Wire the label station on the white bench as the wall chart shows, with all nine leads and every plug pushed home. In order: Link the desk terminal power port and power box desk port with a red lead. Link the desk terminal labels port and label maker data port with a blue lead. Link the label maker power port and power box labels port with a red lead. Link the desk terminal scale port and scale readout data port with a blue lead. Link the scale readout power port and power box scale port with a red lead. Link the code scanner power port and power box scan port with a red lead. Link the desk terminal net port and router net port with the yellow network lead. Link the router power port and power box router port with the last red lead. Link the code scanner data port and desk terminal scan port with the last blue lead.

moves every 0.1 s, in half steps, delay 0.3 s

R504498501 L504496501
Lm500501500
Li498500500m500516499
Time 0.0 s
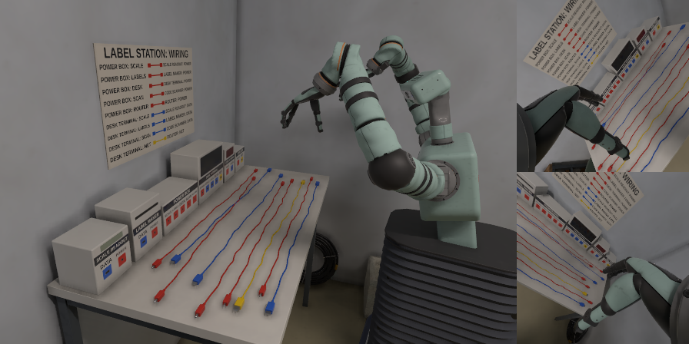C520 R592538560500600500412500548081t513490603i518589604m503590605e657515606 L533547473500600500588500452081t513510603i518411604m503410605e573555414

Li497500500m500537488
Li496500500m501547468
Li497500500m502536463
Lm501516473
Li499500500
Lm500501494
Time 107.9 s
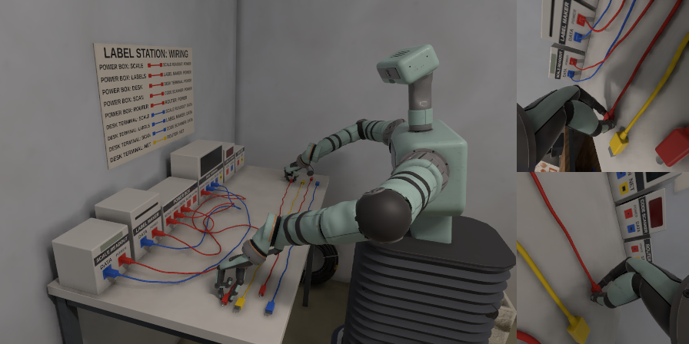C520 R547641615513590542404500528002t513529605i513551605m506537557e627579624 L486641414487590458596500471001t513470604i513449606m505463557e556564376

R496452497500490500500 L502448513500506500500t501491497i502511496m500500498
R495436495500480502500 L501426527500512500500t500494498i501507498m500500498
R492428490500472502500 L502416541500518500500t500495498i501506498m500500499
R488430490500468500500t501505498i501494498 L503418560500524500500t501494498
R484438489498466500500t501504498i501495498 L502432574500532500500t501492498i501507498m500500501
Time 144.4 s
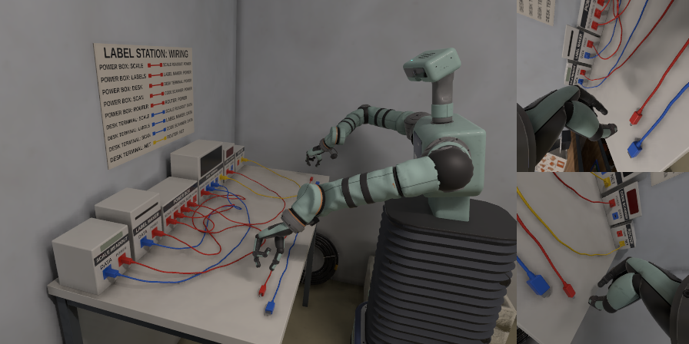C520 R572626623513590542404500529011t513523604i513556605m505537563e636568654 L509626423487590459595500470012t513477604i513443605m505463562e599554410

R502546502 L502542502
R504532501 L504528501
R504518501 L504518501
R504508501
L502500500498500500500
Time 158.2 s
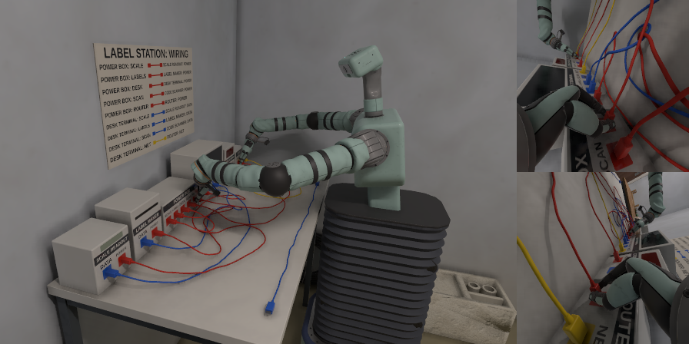C520 R486631648461592509475499403004t516528604i513550606m506538553e579579667 L450631535454588514470500404003t515471604i513448605m505462553e516580460

R520464492500530500500t497497500i499503499m500501503 L549430477500474498500t499506500i500496500m500501504
R520472492500534502500t497495500i499506499m500499504 L538442458500466498500t498507501i499495500m500501506
R518478493500536502500i500503500m500498507 L523462441500464498500m500501506
R514478492500538500500t498498500 L508480424500464498500
R514476490500538500500t499498500i500501500m500501503 L499490410500464498500m500500503
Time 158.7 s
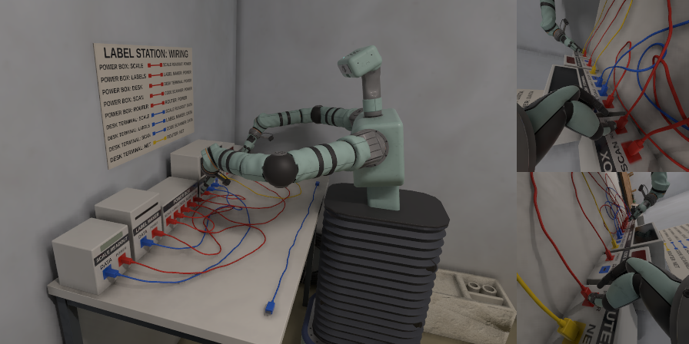C520 R490623647463591518457501410010t515524604i513554605m506538555e586568672 L458617530452588507486500401010t515476604i514444605m505463556e522566448

R516476491500538500500m500500502 L494496403500464498500t499501500
R518476493500538500500i500501500 L492498403500462498500
R518478491500538498500 L492498403500462498500
R518482489502538498500 L492500403500464498500
R521486486502538500500 L490498402500464500500
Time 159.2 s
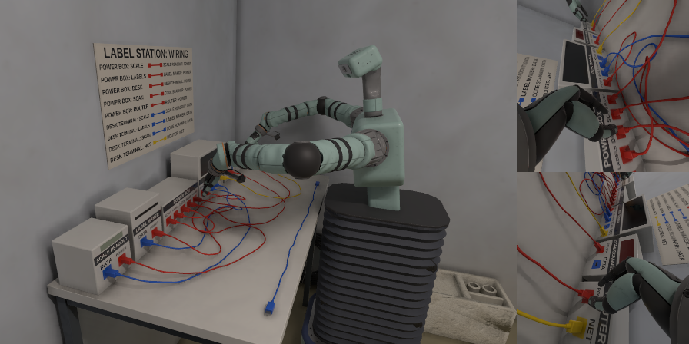C520 R494618646471591530428500431014t513521604i513557605m506537561e590558673 L459614507454588491521501402014t513479604i513442605m505463562e533558436

R522488482500538502500 L490498402500464500500
R526492479500538502500 L492498403500462498500
R529496477500538500500 L492498403498462498500
R529498475500538500500 L490498402498464500500
R530500471500538500500 L490498402500464500500
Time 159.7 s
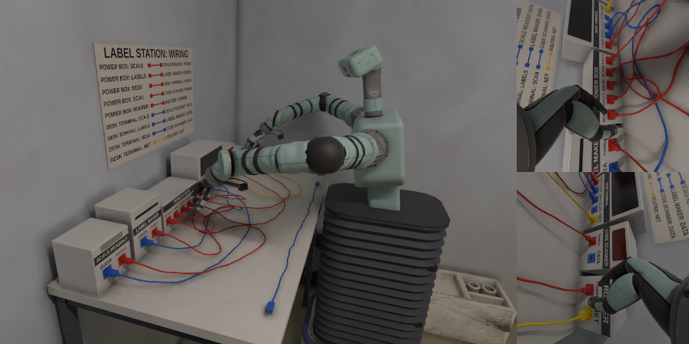C520 R500614642484591539408501460014t513521604i513558605m506536562e589556673 L457615479461589477554502416014t513479604i513442605m505463562e543553429

R532500471502538500500e465494481 L490498402500462500500
R534502470502538500500e465490481 L490496402498462500500
R534502470500538500500 L492498403498464498500
R532502471500538498500 L491500405500464498500
R527508475500536498500 L492506415500464500500
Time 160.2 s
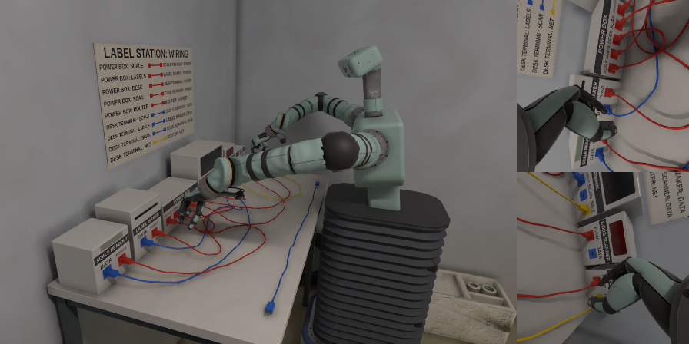C520 R508615635498590543400500495014t513521604i513558605m506536562e582555669 L454615452472590465580501440014t513479604i513442605m505463562e548550427

R522516482500534498500 L493514431498468500500
R514528490500524498500 L497524463498480500500
R506532499500512500500 L502528490
R504520501 L504518503
L503504505500498500500
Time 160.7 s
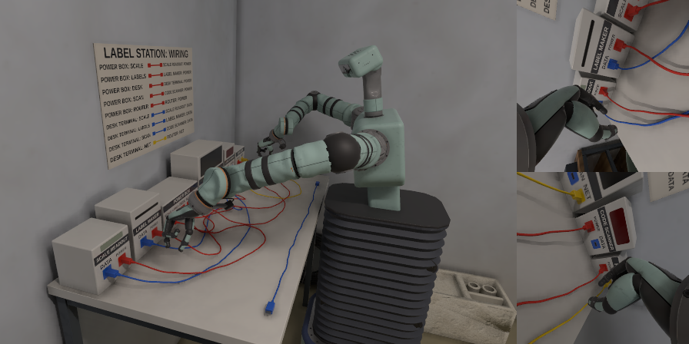C520 R516618628512590542404500527014t513521604i513558605m506536562e573555663 L452618429486590459595500467014t513479604i513442605m505463562e547552427

R504498501
R502498500 L502494500
hold
hold
hold
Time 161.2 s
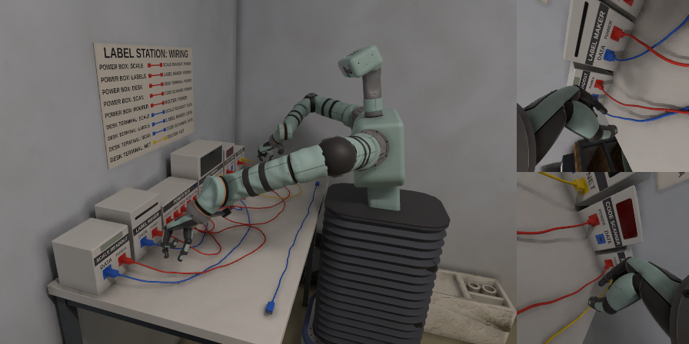C520 R516622628513590541405500530014t513521604i513558605m506536562e572556662 L452622428487590459595500470014t513479604i513442605m505463562e546553427

L503496505
R504498503
L502494502
hold
hold
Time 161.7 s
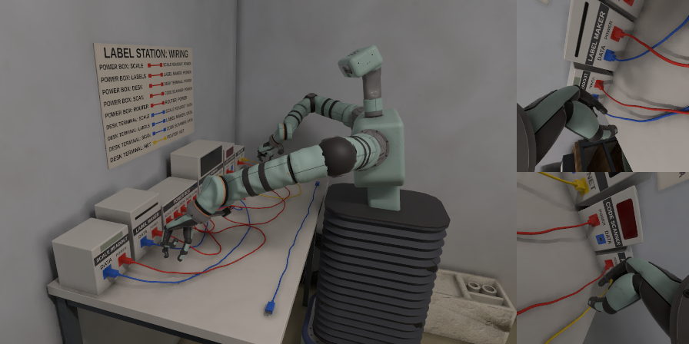C520 R516622628513590541405500530014t513521604i513558605m506536562e572556662 L452622429487590459595500470014t513479604i513442605m505463562e546553427

hold
B497500500
B488500500
B475500500
L513490498500500502500 B463500500
B453500501
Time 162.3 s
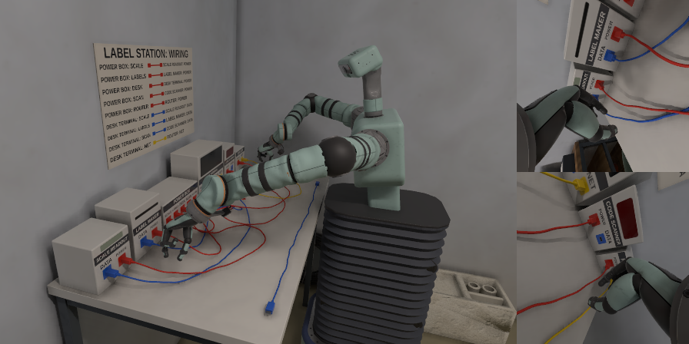C520 R516623628514590541405500530014t513521604i513558605m506536562e574556662 L452622429487590459595499470014t513479604i513442605m505463562e549553426

L508494500 B444500501
B439500500
B438500500
B439500501
B443500501
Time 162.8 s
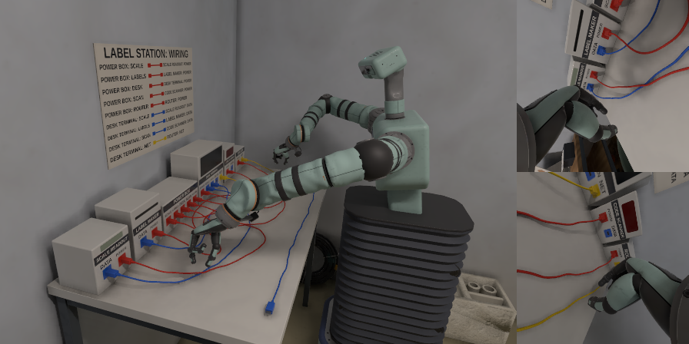C520 R540622620513590542405500530014t513521604i513558605m506536562e599556653 L476622420487590459595500470014t513479604i513442605m505463562e574553418

B450500501
B460500500
B472500500
B485500500
hold
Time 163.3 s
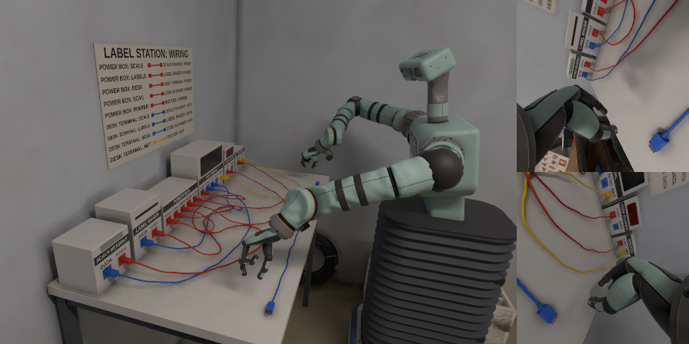C520 R569622610513590542405500530014t513521604i513558605m506536562e626557644 L506622411487590459595500470014t513479604i513442605m505463562e601554409

hold
hold
hold
hold
hold
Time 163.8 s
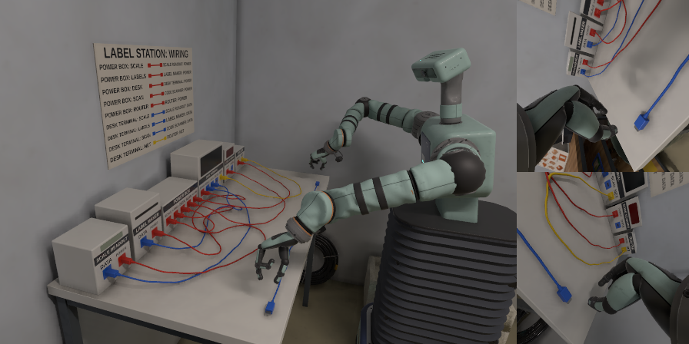C520 R573623609513590541405500530014t513521604i513558605m506536562e630557643 L510623410487590458595499470014t513479604i513442605m505463562e605554408

hold
hold
hold
hold
R506514499 L508512500
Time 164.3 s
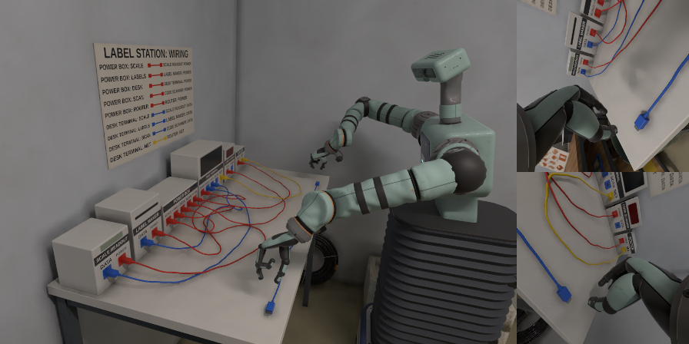C520 R574622609513590542405500530014t513521604i513558605m506536562e630556643 L511622409487590458595500470014t513479604i513442605m505463562e605554408

R510534500 L510532500
R510548500 L510550500
R510558500 L510556500
R508554500 L508552500
R504544501 L506544501
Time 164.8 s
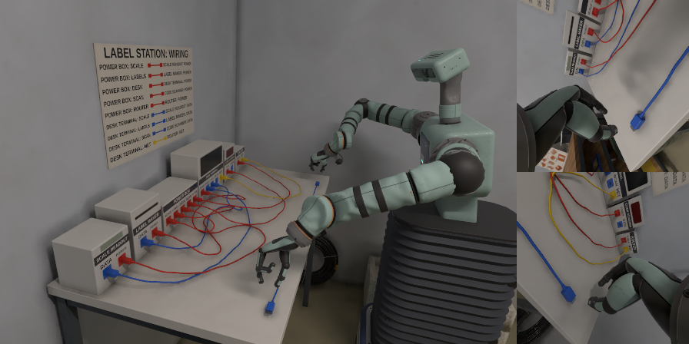C520 R575627609513590542405500530014t513521604i513558605m506536562e629561643 L512627409487590458595500470014t513479604i513442605m505463562e604556408

R504532501 L504530501
R504520501 L504518501
R504508501 L504506501
hold
hold
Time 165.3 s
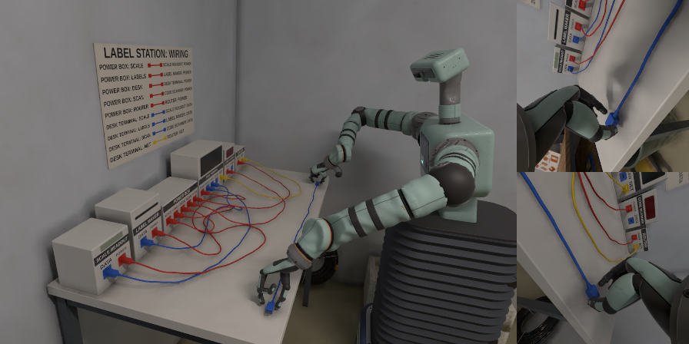C520 R576640609513590542405500530014t513521604i513558605m506536562e628568642 L512640409487590459595500470014t513479604i513442605m505463562e602562409

Rt500502500i500498500 L502498502t500498500i500502500
Rt500504500i500496500 Lt500495500i500504500
Ri500495500 Li500504500
Rt500504500i500495500 Lt500496500i500505500
Ri500495500 Lt500496500i500505500
Rt499503500i500495500 Lt500496500i500505500
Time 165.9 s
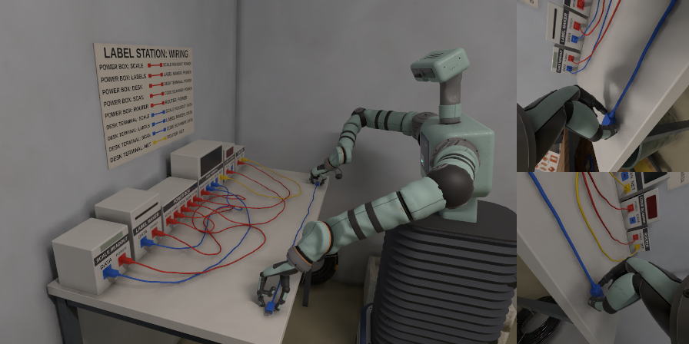C520 R576641609513590541405500530011t513523604i513556605m506536562e628569642 L512641409487590459595500470011t513477604i513443605m505463562e602562409

Rt499500500i500498499 Lt500496500i501506500
Rt500504499i501495498 Lt501498499i501505498
Rt501509498i501491497m500500497 Lt501494498i502508497m500500498
Rt501508498i501493498 Lt501490497i502512496m500500497
Rt501505499i500497499 Lt501489497i501510497
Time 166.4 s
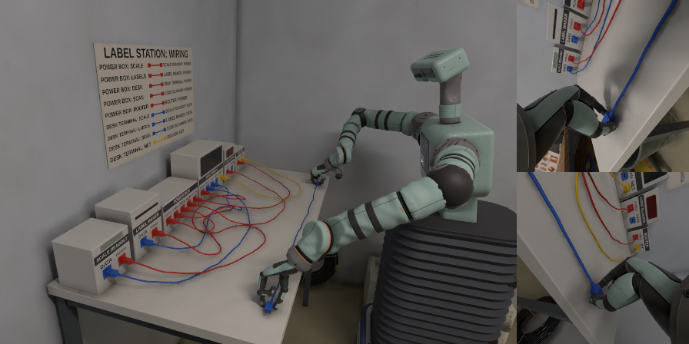C520 R576641609513590541405500530007t512525605i513552605m506536562e628569642 L512641409487590459595500470006t512473605i513447606m505463562e602562409

Rm500500497 Li501510497m500500497
hold
Ri501496499 Lm500500497
hold
R502494500 L504494501500502500500
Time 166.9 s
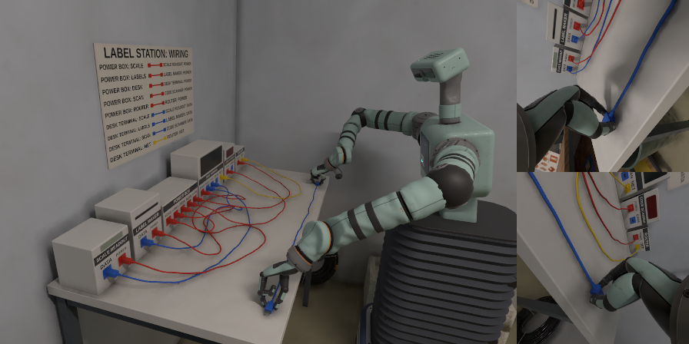C520 R576641609513590541405500530006t513525604i513552605m506537558e628569642 L513641409487590459595500470005t512473604i513448605m505463558e602562409

R500482500500498500500 L505476507500504500500m500500498
R500466500500494500500 L505454517500506502500t501491497i501508497m500500498
R500456502500486500500 L507436536500514502500t501494498i501505499m500500498
R500450502500478502500 L512428553500522500500t501495499i501504499
R498452500500474502500 L516428568500526498500t501494499i501505499
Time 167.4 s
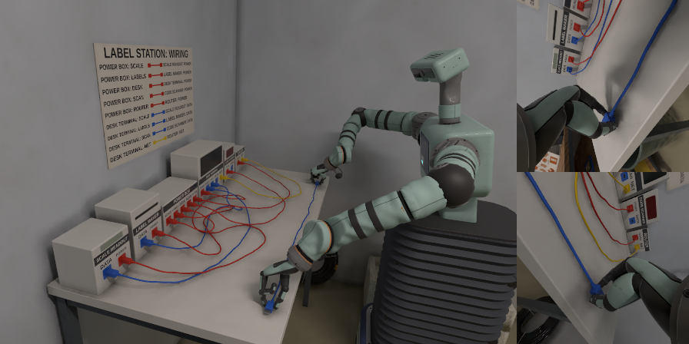C520 R576640609513590542404500529006t513526604i513552605m506537557e628568642 L513639409487590459595500469005t513473604i513448605m505463556e603561408

R496454499500472500500 L516434578500528500500t501493498i501507498
R496454499500472500500 L516446586500530500500t501492498i501508498
R496458501500472500500 L517460593502530498500t501491497i501510497m500499499
R492462500500472500500 L518474599502530498500t501490497i501511497
R490466500500472500500e524478513 L519486603500530500500
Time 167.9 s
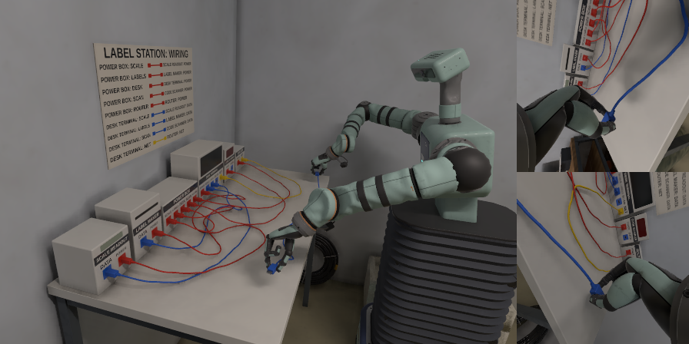C520 R574626609502590544400500507006t513526604i513552605m506537557e635559648 L515621427477590462586500448005t513473604i513447605m505463554e608550407

R488472500498470500500e522482510 L519492603500530500500
R488478500500470500500 L520492601502530500500t501492497i501509497
R484484499500472500500 L520494601502528500500t501493498i501508498
R482488499500472500500 L518494599500528500500t501496499i501505499
R480492498500472502500 L518492601500528500500i501504499m500501502e458518527
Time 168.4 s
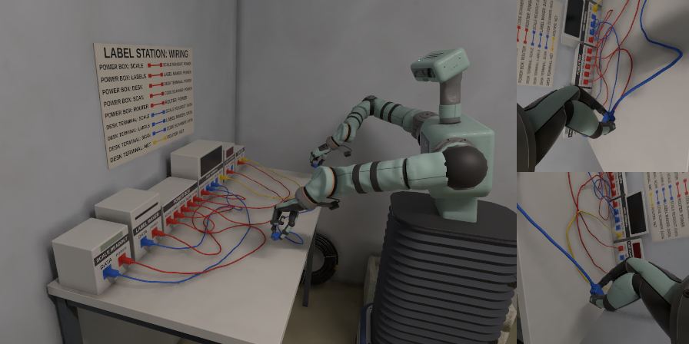C520 R571618608491590543402500479006t513526604i513552605m506537557e642555651 L519616454468590470568500426005t513473604i513448606m505462553e604552409

R480492498498472502500 L520494599500528500500
R480494498498472500500 L520494599502530500500m500501502
R480494498500472500500t502505499i500496499 L520496599502530498500
R482496499500470500500i500495499m500501499 L518496601500528500500
R482498499500470500500t502507498i501494498m500501498 L518498599500528500500
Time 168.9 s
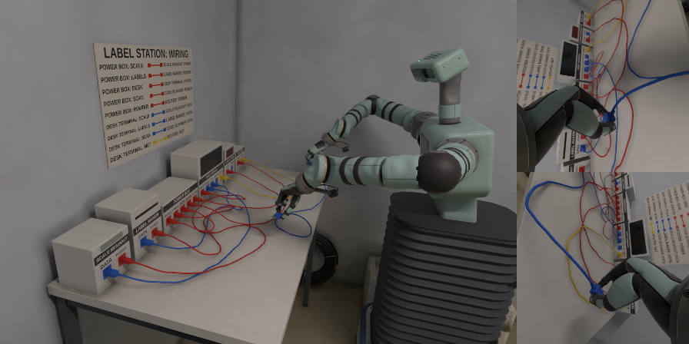C520 R565616607480590538411500454006t513526604i513552605m506536557e644554652 L523615482461590480546500411006t513474604i513448606m505463555e594558415

R482500499500472500500t501508498i501492498 L518500599502528500500
R484502499500472500500t500509497m500500498 L518500599502528500500
R484502499500470502500t500509497i501491497m500500498e491494494 L518502599500528500500i500505498m500500501
R484502499500470502500t500510497i501490497e485494491 L518502599500528500500
R484502499500472500500t500508498i501491497e487500493 L520502597502530500500t500494499
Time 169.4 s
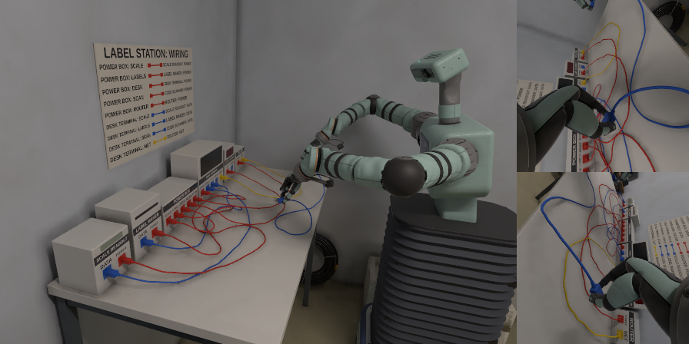C520 R558616607471590532427501431006t514526604i513551605m506538555e644554652 L527616510457590491520500402005t513473604i513448606m505463555e581565428

R484504499500472500500t500509497 L520502599502530500500t501493498i501506498m500499500
R484502497500470500500i501490497 L518502599502528500500t501492498i501507498m500499499
R484502497500472500500t500510497 L516502597502528500500t501491498i501508498m500499498
R486502497500474502500m500500499 L517500593502526500500t501491497i502510497
R488502498500476502500 L517502585502524502500t501490497i502511497m500500498
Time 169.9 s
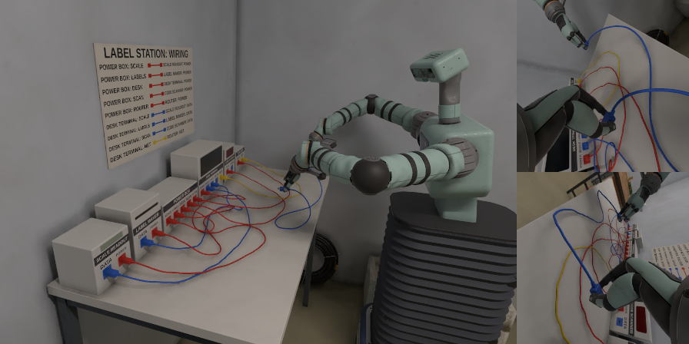C520 R553617606463590522449500414006t514527604i513551605m506537553e640555650 L532617538457590503492500400005t513473604i513448605m505463556e571571447

R492500499500482500500 L514500566500520502500
R496498497500488500500 L508498542500512500500
R498498498t500508498i501491497 L505496519502506500500
R500496498t500504499i501495499 L504496503t501492497i501509497
Rt500503499i501496499m500500502 Lt500495498i500506498
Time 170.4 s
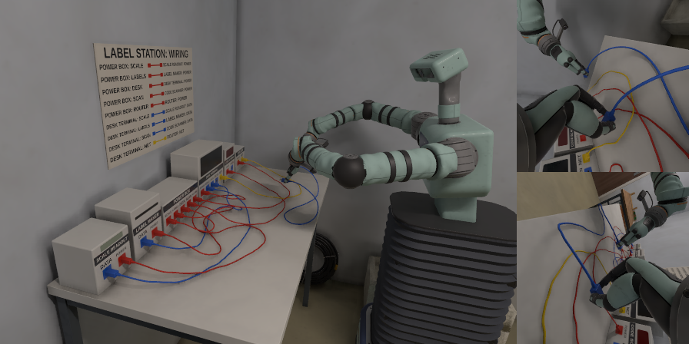C520 R549619606459590513468500405005t514527604i513551605m506537552e638561650 L535619561459590512471499404005t513473604i513448605m506462553e567575465

Lt500496499i500504499m500500501
Rm500500503 Lm500500502
hold
L503498496t501495499m500500502
R503496496
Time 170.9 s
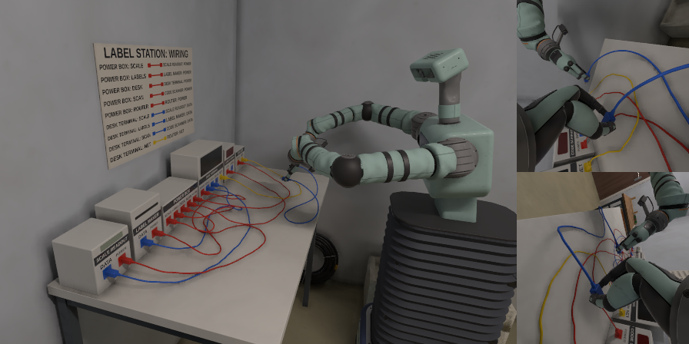C520 R549619605459590513469500405007t514526604i513552606m506537554e638562650 L535618562459590513469500405006t513474604i513448605m506463553e567575466

hold
hold
hold
R500498498 B502500500
B510500500
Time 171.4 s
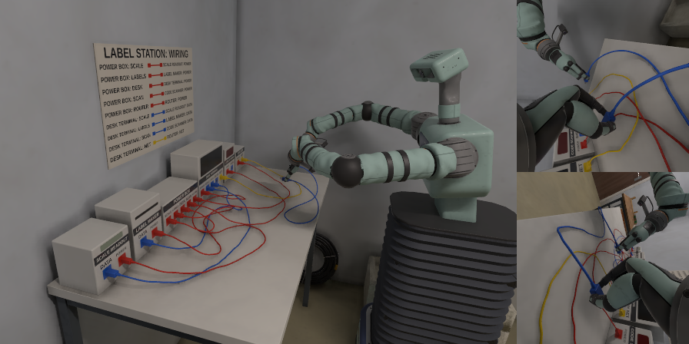C520 R549619605459590513469500405007t514526604i513552606m506537556e638561650 L535619562459590513469500405006t513473604i513447605m506463556e567575465

B521500500
B531500500
L492504500 B540500500
B547499501
B552499501
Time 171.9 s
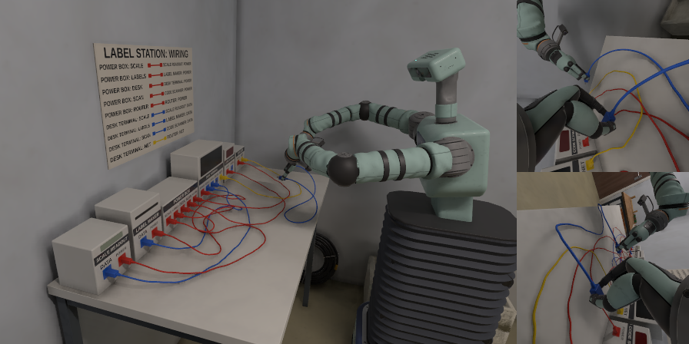C520 R544618607458590513469500405007t514526604i513552606m506537556e633562651 L530618564458590514469500405006t513473604i513447605m506463556e563575467

B555500500
B556500500
B554499500
B550499500
B544500500
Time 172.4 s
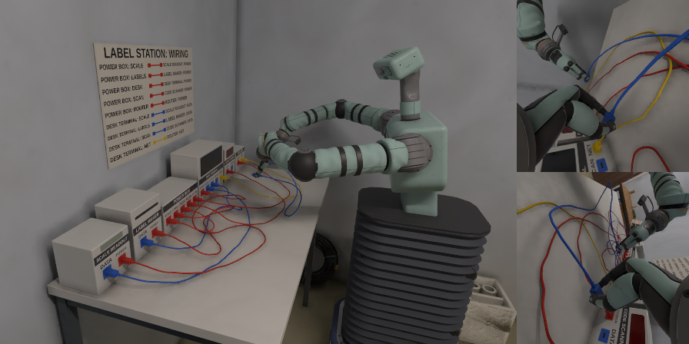C520 R514619616459590513469500405007t514526604i513552606m506537556e602562661 L500619573459590513469500405006t513473604i513447605m506463556e532575477

B536500501
B527500501
B516500500
hold
hold
